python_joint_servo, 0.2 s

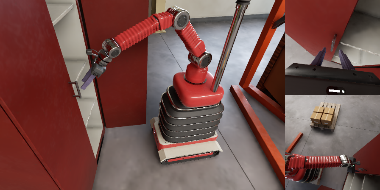R joints -18 33 76 -21 34 -148, 811 195 1038, 66 0 -76, -1 -100 -1, 56. Camera 630 1076 1685, -13 -74 -66, -98 18 0
arm.servo_j([-0.310, 0.568, 1.323, -0.373, 0.593, -2.575])
arm.gripper.move(0.056)

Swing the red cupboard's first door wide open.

arm.servo_j([-0.307, 0.589, 1.303, -0.370, 0.591, -2.580])
